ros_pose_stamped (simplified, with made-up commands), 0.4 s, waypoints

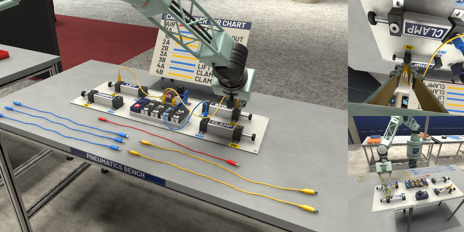R 1113 -566 83, 72 0 -70, 0 100 0, 12. Camera 128 -725 567, 80 34 -49, 41 -91 3
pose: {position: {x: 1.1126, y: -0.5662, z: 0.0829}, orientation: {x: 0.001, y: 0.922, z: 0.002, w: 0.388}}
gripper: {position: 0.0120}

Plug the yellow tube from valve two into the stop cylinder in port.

pose: {position: {x: 1.1112, y: -0.5669, z: 0.0686}, orientation: {x: 0.002, y: 0.923, z: 0.001, w: 0.385}}
gripper: {position: 0.0000}
